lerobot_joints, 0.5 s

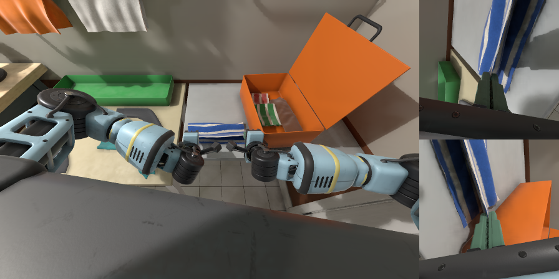R joints 92 34 -102 119 2 -77 4, 525 -86 830, 83 13 -54, 53 11 84, 2. L joints 102 27 -115 124 10 -100 28, 482 122 830, 82 15 -55, -55 -10 -83, 2. Torso joints 409. Base. Head 9 57. Camera 181 11 1301, 53 9 -84, 16 -99 0
{"right_j1.pos": 92.5, "right_j2.pos": 33.6, "right_j3.pos": -101.7, "right_j4.pos": 119.0, "right_j5.pos": 1.6, "right_j6.pos": -76.8, "right_j7.pos": 3.5, "right_grip.pos": 2, "left_j1.pos": 101.7, "left_j2.pos": 26.8, "left_j3.pos": -114.6, "left_j4.pos": 123.9, "left_j5.pos": 10.4, "left_j6.pos": -99.7, "left_j7.pos": 28.2, "left_grip.pos": 2, "t1.pos": 408.9, "forward.pos": 0.0, "left.pos": 0.0, "turn_left.pos": 0.0, "pan.pos": 9.2, "tilt.pos": 57.2}

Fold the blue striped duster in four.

{"right_j1.pos": 97.7, "right_j2.pos": 33.2, "right_j3.pos": -99.9, "right_j4.pos": 118.9, "right_j5.pos": 12.6, "right_j6.pos": -76.6, "right_j7.pos": 0.2, "right_grip.pos": 0, "left_j1.pos": 104.7, "left_j2.pos": 28.7, "left_j3.pos": -109.9, "left_j4.pos": 124.6, "left_j5.pos": 18.5, "left_j6.pos": -97.4, "left_j7.pos": 24.6, "left_grip.pos": 0, "t1.pos": 408.2, "forward.pos": 0.2, "left.pos": 0.0, "turn_left.pos": 0.0, "pan.pos": 9.1, "tilt.pos": 57.2}
